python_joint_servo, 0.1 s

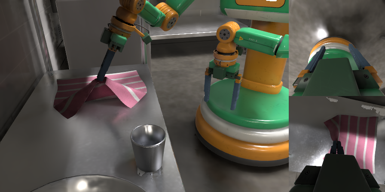R joints 39 24 -15 85 9 -99 45, 482 -306 389, 36 -30 -88, -64 -77 0, 2. L joints 37 1 -83 96 37 -98 88, 224 -40 266, 0 0 -100, 0 -100 0, 80. Torso joints 299. Camera 901 220 682, -66 -57 -49, -63 77 -4
right.servo_j([0.681, 0.419, -0.254, 1.488, 0.163, -1.733, 0.788])
right.gripper.move(0.002)
left.servo_j([0.643, 0.010, -1.456, 1.675, 0.647, -1.716, 1.535])
left.gripper.move(0.080)
torso.move(0.299)

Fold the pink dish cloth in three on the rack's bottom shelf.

right.servo_j([0.583, 0.493, -0.190, 1.577, 0.207, -1.731, 0.761])
right.gripper.move(0.003)
